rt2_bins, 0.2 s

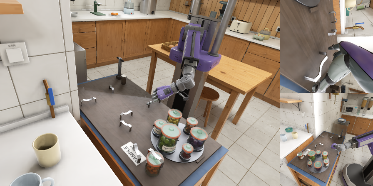R 563 78 55, -14 -63 -76, 97 -22 0, 75, tips 15 -14 120, 22 114 114, 6 37 87, -9 32 78, -18 32 70. Base. Camera 1367 521 674, -69 -49 -54, -63 77 11

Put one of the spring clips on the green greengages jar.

0 128 128 117 128 128 128 51 128 128 128 128 128 128 128 128 128 128 128 128 128 128 128 128 128 128
